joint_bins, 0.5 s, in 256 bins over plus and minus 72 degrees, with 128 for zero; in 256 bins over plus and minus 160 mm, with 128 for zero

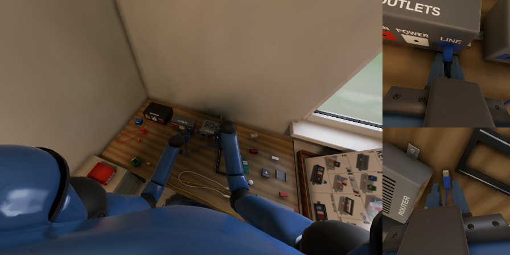R joints -15 13 100 1 -103 77, 531 -97 63, 17 5 -98, -87 -45 -18, 22. L joints -11 -1 100 1 -52 -1, 585 114 33, 71 -16 -68, -21 -98 0, 14. Torso joints 672. Base. Camera 104 11 788, 58 9 -81, 15 -99 0

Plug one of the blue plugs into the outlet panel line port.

126 127 130 119 127 122 59 128 126 135 130 122 125 79 128 128 128 128
